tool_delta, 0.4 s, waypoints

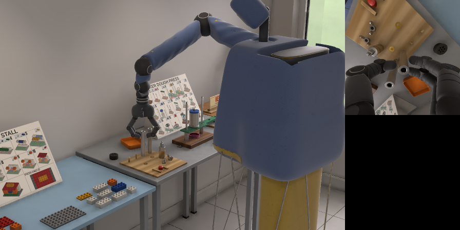R -142 963 2526, 1 100 0, -100 1 9, 26, tips 0 -25 159, 15 24 161, -15 24 160. Base. Camera 1815, 0 32 95, 100 0 0

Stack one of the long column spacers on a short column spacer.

R500500500500500500487t500505500i500491500m500492500 B500500500
